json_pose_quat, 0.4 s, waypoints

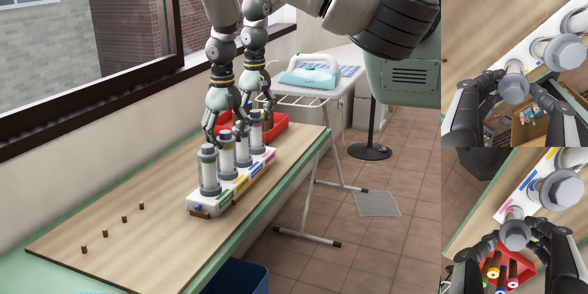R 488 -138 984, 1 1 -100, 70 72 1, 47, tips 0 -32 144, 23 25 146, 0 33 147, -23 22 145. L 489 44 985, 0 -1 -100, -68 -73 0, 48, tips 0 32 144, 23 -24 146, 0 -33 147, -23 -24 146. Base. Camera -43 979 1424, 47 -79 -39, -87 -49 -6
{"right": {"position": [0.488, -0.138, 0.984], "rotation": [0.000, -0.375, -0.927, -0.007], "gripper": 0.047, "thumb": [0.000, -0.032, 0.144], "index": [0.023, 0.025, 0.146], "middle": [0.000, 0.033, 0.147], "ring": [-0.023, 0.022, 0.145]}, "left": {"position": [0.489, 0.044, 0.985], "rotation": [0.003, 0.930, -0.367, 0.002], "gripper": 0.048, "thumb": [0.000, 0.032, 0.144], "index": [0.023, -0.024, 0.146], "middle": [0.000, -0.033, 0.147], "ring": [-0.023, -0.024, 0.146]}, "base": [0.000, 0.000, 0.000]}

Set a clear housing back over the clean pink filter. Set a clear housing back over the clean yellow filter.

{"right": {"position": [0.488, -0.137, 0.983], "rotation": [-0.002, -0.375, -0.927, -0.001], "gripper": 0.035, "thumb": [0.000, -0.033, 0.144], "index": [0.023, 0.026, 0.146], "middle": [0.000, 0.034, 0.147], "ring": [-0.023, 0.023, 0.145]}, "left": {"position": [0.490, 0.045, 0.985], "rotation": [0.003, 0.928, -0.371, 0.001], "gripper": 0.035, "thumb": [0.000, 0.033, 0.144], "index": [0.023, -0.025, 0.146], "middle": [0.000, -0.034, 0.147], "ring": [-0.023, -0.025, 0.146]}}
